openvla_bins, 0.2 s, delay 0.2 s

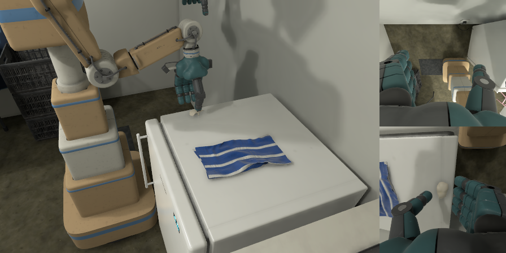R 18 -103 1050, 6 86 51, -33 -46 82, 55, tips 0 -42 181, 43 39 184, 14 39 184, -14 39 184, -43 39 184. L 43 -615 1336, 0 75 66, 34 62 -71, 156, tips 0 97 180, 43 -93 183, 14 -93 183, -14 -93 183, -43 -93 183. Camera 667, 0 -76 -65

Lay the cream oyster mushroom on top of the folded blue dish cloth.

128 127 128 128 128 128 90 128 128 128 128 128 128 128 128 128 128 128 128 128 128 128 128 128 128 128 128 128 255 128 128 128 128 128 128 128 128 128 128 128 128 128 128 128
